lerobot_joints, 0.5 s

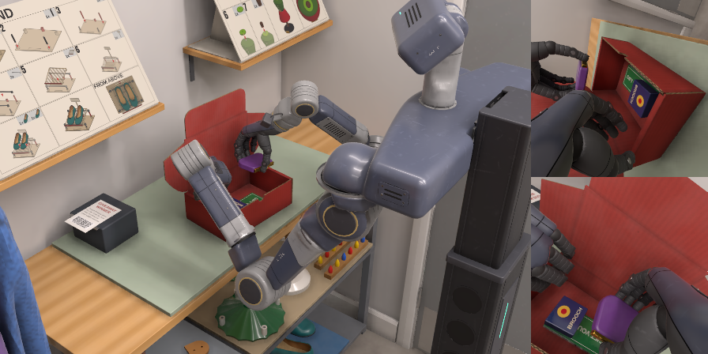R joints 15 50 -48 105 20 -100 47, 520 -46 155, 6 15 -99, 100 -1 6, 56, tips 15 10 124, 21 81 125, 4 81 125, -13 81 122, -28 77 109. L joints 12 39 -15 91 49 -96 -93, 554 95 119, 58 -7 -81, 22 97 7, 26, tips 15 -26 124, 21 -68 126, 4 -67 125, -12 -67 121, -28 -70 109. Torso joints 545. Base. Camera -407 1090 1033, 52 -67 -53, -79 -61 0
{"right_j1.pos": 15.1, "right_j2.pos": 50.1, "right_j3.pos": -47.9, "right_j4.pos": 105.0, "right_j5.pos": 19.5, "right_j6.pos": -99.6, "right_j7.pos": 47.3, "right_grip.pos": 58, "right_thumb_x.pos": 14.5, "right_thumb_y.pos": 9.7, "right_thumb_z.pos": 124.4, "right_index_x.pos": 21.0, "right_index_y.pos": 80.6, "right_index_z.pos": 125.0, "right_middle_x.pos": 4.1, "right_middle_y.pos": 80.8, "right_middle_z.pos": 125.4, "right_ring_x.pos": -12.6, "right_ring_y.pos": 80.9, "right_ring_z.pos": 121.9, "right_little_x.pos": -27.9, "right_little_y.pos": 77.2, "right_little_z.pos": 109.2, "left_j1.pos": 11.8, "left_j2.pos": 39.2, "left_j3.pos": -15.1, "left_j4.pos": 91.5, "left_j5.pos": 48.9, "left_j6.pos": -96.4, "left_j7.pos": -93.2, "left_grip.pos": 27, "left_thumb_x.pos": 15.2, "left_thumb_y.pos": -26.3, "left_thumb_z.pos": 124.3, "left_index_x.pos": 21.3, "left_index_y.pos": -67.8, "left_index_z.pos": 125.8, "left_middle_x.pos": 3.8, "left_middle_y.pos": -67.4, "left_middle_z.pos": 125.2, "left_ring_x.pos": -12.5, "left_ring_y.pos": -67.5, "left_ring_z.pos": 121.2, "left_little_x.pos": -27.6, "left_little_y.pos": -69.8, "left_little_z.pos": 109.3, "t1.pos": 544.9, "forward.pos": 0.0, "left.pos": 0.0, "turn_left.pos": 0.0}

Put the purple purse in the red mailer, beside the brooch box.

{"right_j1.pos": 14.9, "right_j2.pos": 50.3, "right_j3.pos": -47.9, "right_j4.pos": 104.9, "right_j5.pos": 19.5, "right_j6.pos": -99.6, "right_j7.pos": 47.4, "right_grip.pos": 43, "right_thumb_x.pos": 14.3, "right_thumb_y.pos": 24.8, "right_thumb_z.pos": 123.3, "right_index_x.pos": 20.9, "right_index_y.pos": 72.4, "right_index_z.pos": 124.3, "right_middle_x.pos": 4.2, "right_middle_y.pos": 75.7, "right_middle_z.pos": 124.0, "right_ring_x.pos": -12.5, "right_ring_y.pos": 78.8, "right_ring_z.pos": 121.7, "right_little_x.pos": -27.8, "right_little_y.pos": 77.1, "right_little_z.pos": 109.2, "left_j1.pos": 11.7, "left_j2.pos": 40.4, "left_j3.pos": -14.9, "left_j4.pos": 91.7, "left_j5.pos": 49.3, "left_j6.pos": -97.5, "left_j7.pos": -92.1, "left_grip.pos": 27, "left_thumb_x.pos": 15.1, "left_thumb_y.pos": -25.8, "left_thumb_z.pos": 124.5, "left_index_x.pos": 21.2, "left_index_y.pos": -67.9, "left_index_z.pos": 125.8, "left_middle_x.pos": 3.8, "left_middle_y.pos": -67.5, "left_middle_z.pos": 125.2, "left_ring_x.pos": -12.5, "left_ring_y.pos": -67.8, "left_ring_z.pos": 121.6, "left_little_x.pos": -27.5, "left_little_y.pos": -70.1, "left_little_z.pos": 109.3, "t1.pos": 544.9, "forward.pos": 0.0, "left.pos": 0.0, "turn_left.pos": 0.0}
